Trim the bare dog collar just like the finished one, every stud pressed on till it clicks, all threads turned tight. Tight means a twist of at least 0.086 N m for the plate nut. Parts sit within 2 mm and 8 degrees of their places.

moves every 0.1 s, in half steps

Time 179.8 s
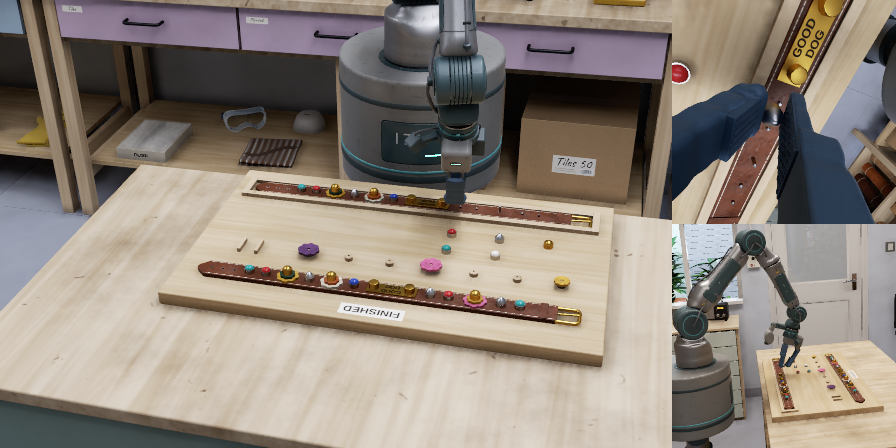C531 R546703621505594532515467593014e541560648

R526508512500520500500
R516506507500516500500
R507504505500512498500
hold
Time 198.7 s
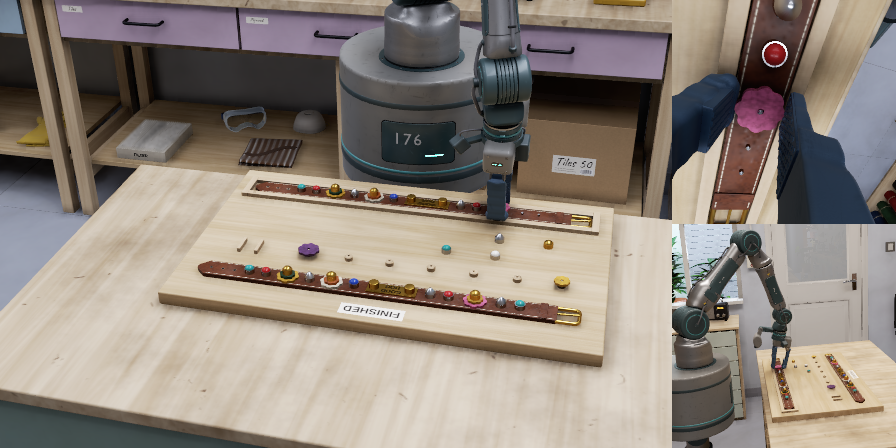C531 R565710622505598520527479594034e553560649

hold
R498502501
R499492502
R499482504
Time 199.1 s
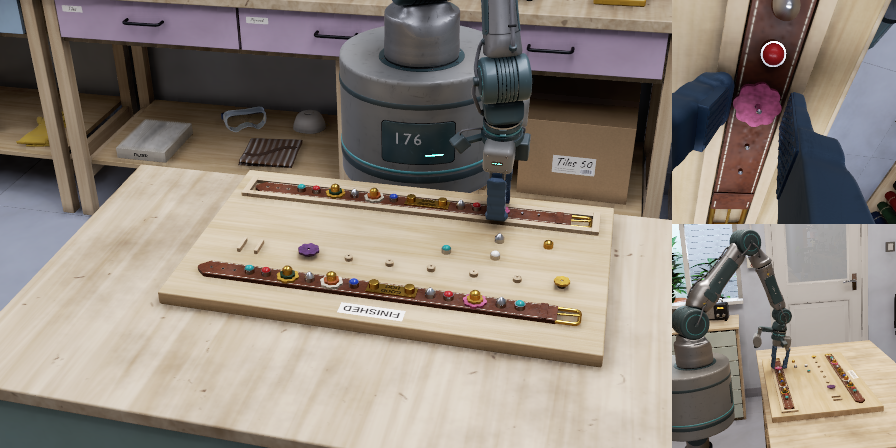C531 R565709622505598520527479594038e553560649

R501472502
R501468496500500500490
R505470480
R511474464502500499500
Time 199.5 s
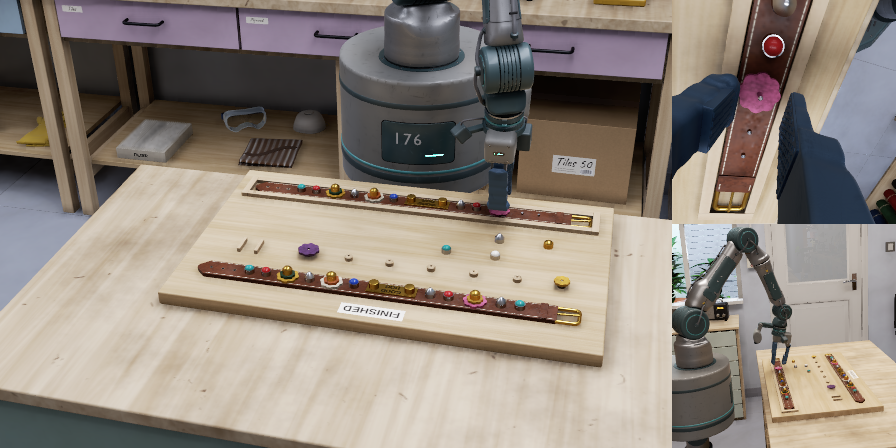C531 R565704621505598520527479594027e552557652

R517482441
R522490423504500499500
R526494406
R528496399501500498500
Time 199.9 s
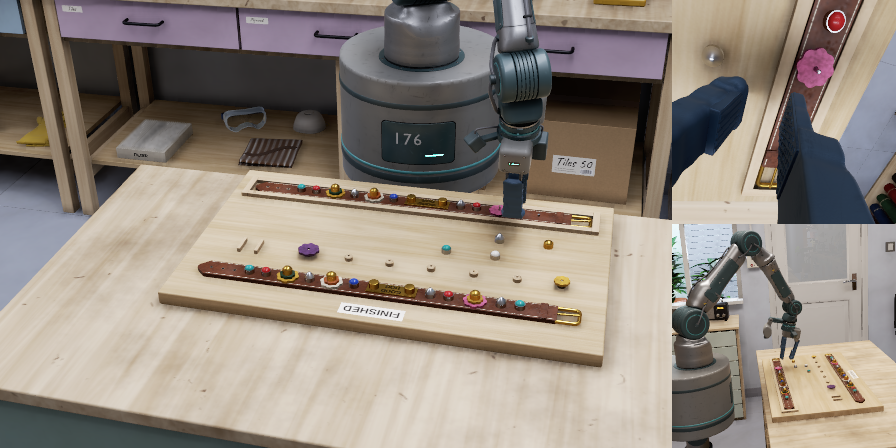C531 R570702606506597523527477594028e554562647

R530496397501500498500
R530498397
R529498395502500499500
R528498397
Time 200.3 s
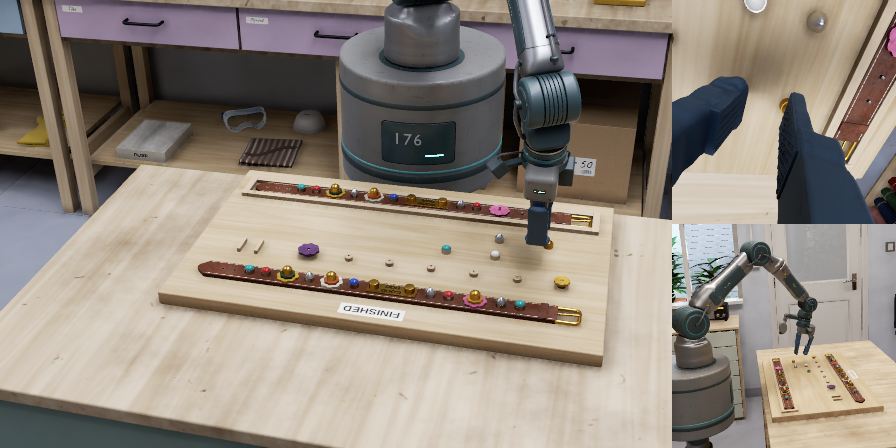C531 R576702585506597525526475593028e556574637

R527500408501500498500
R523504423501500498500
R515508442
R510508460499500498500
